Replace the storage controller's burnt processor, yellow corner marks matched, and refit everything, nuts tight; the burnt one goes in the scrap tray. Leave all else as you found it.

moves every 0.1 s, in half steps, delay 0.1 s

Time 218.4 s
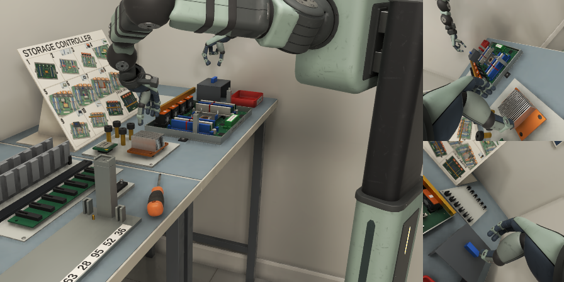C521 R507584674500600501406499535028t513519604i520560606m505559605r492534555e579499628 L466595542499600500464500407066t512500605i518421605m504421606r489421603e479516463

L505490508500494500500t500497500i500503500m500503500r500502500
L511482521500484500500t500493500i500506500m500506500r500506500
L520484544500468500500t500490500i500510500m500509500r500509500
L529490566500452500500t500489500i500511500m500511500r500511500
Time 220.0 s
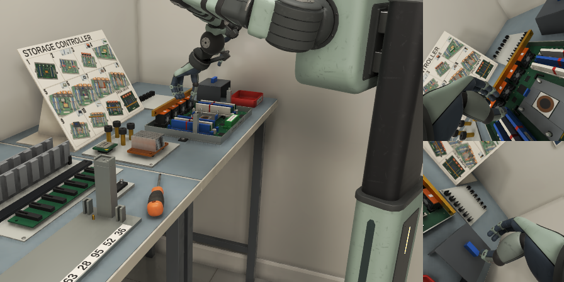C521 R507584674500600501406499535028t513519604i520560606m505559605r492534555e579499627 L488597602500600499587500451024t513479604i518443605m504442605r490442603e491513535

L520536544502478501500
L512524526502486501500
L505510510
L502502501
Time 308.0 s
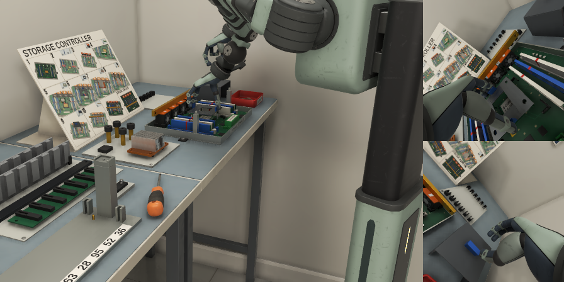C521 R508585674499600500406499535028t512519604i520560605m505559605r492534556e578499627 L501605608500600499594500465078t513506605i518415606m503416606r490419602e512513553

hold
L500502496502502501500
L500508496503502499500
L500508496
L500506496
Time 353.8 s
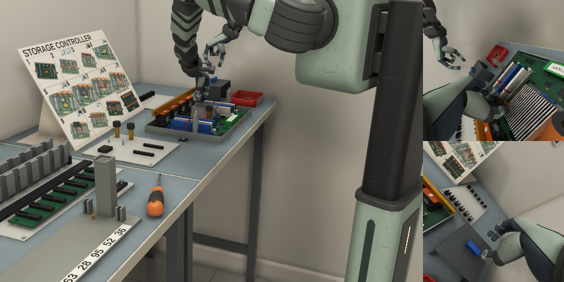C521 R508585674499600500406499535028t512519604i520560605m505559605r492534556e578499627 L498602619499600505465504407022t513477604i518443605m503442606r490449602e494511539

Lt499502500m500499500
Lm500501500
hold
hold
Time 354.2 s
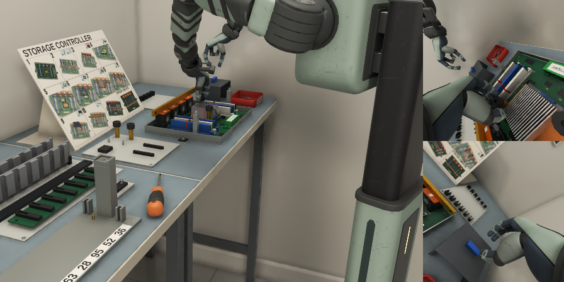C521 R508585674499600500406499535028t512519604i520560605m505559605r492534556e578499627 L498602619499600505465504407031t513482604i518439605m503439605r490439602e494511539

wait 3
L503498499
hold
hold
L501500496
hold
L493498502495500496500
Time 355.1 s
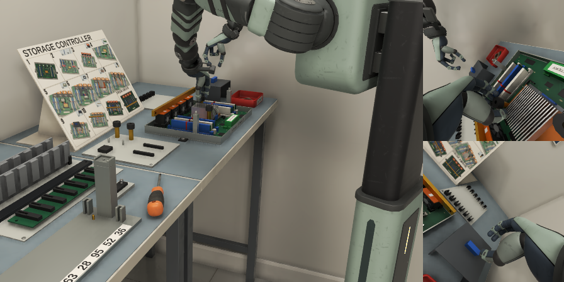C521 R508585674499600500406499535028t512519604i520560605m505559605r492534556e578499627 L498602619499600505465504407030t513482604i518439605m503439605r490439602e495511539

L479496509487500489500
L471494502488500487500
L473496481
L505498463498500499500
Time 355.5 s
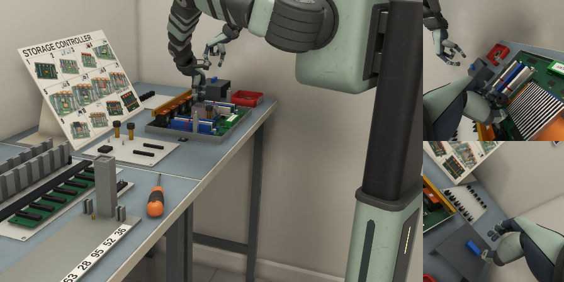C521 R508585674499600500406499535028t512519604i520560605m505559605r492534556e578499627 L494601620506600498465500406030t513482604i518439605m503439605r490439602e495514540

L559496456
L583500478i501504499
L564502518i501510499
L510500547i500503500m501505499
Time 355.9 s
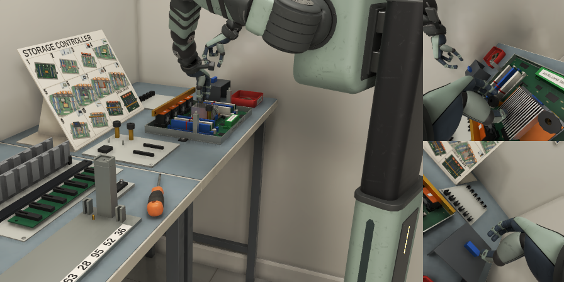C521 R507585675499600500406499535028t512519604i520560605m505559605r492534556e578499627 L501601615506600497466499406033t513482604i517437605m502435606r489436603e494508538

L449498551m500501500
L427502518i500499500
L437500468
L488500442t492494499
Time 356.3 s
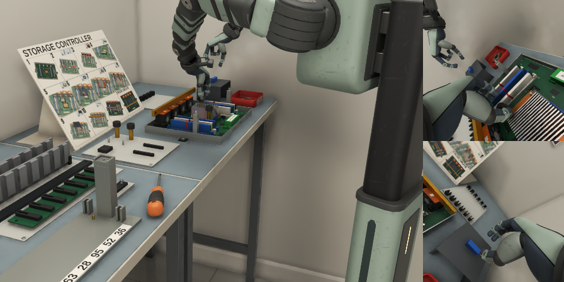C521 R508585674499600500406499535028t512519604i520560605m505559605r492534556e578500627 L496601623506600496465498406034t519487605i517440605m503439605r490439602e497516543

L558498441t498498500e483456470
L586496475i501502500e503476497
L570500518i502510499e524510528
L511498545i501503500m501505499
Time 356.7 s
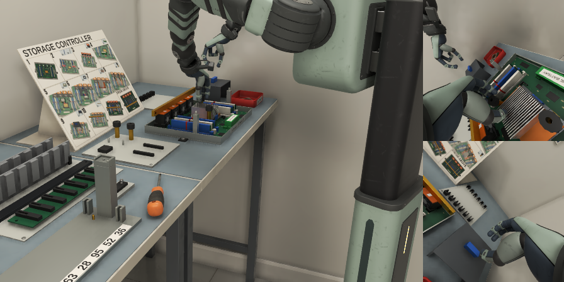C521 R507585675499600500406499535028t512519604i520560605m505559605r492534556e578499627 L501602615506600498466500406033t512482604i517437605m502435606r489437603e494509538

L449498551
L425502519
L437500468
L488500442t492494499
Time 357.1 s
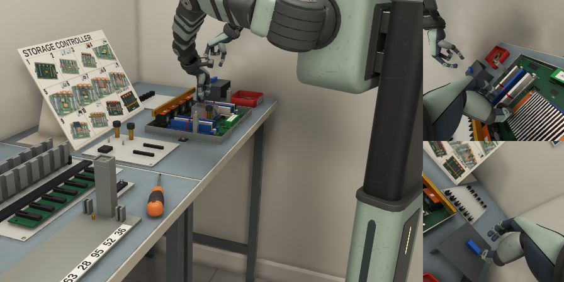C521 R508585674499600500406499535028t512519604i520560605m505559605r492534556e578500627 L497601623506600496465499406034t519487605i518440605m503440605r490439602e497516543

L560498441t498498500
L586496475
L570500518t501500500i501510499
L513498545i500503500
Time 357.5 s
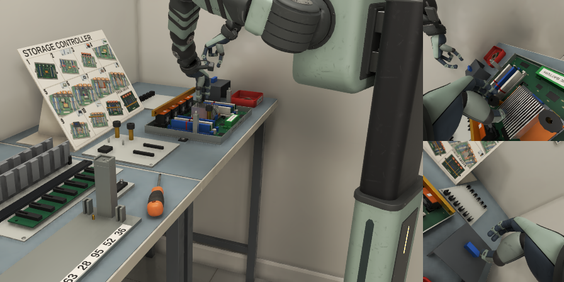C521 R507585675499600500406499535028t512519604i520560605m505559605r492534556e578499627 L501602615506600498466500406033t512482605i518437606m502435606r489437602e494509538

L448500549
L425502519i500499500
L437500468t495499500
L485500443
